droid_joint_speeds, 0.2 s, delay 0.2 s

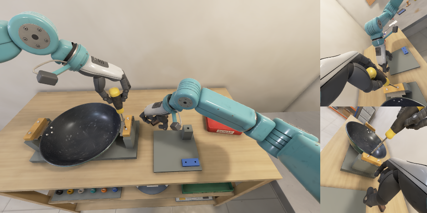R joints 62 24 -63 106 56 -71 9, 459 3 143, 0 0 -100, 48 88 0, 23, tips 16 21 106, 17 73 108, 6 44 74. L joints 111 49 -93 110 106 -58 -8, 458 117 300, 1 1 -100, -37 93 0, 23, tips 15 -26 124, 23 -64 126, 6 -63 126. Torso joints 319. Base. Head -3 46. Camera 145 -4 576, 70 -4 -72, -5 -100 0

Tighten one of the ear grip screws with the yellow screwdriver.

[-0.01, 0.01, 0.00, 0.00, 0.00, 0.01, 0.00, 0.76, 0.000, 0.000, 0.000, 0.000, 0.000, 0.000, 0.000, 0.000, 0.000, 0.49, -0.35, -0.45, 0.39, -0.96, -0.60, 2.65, 0.92, 0.000, 0.000, 0.000, 0.000, 0.000, 0.000, 0.000, 0.000, 0.000, 0.002, 0.000, 0.000, 0.00, 0.00, 0.00]
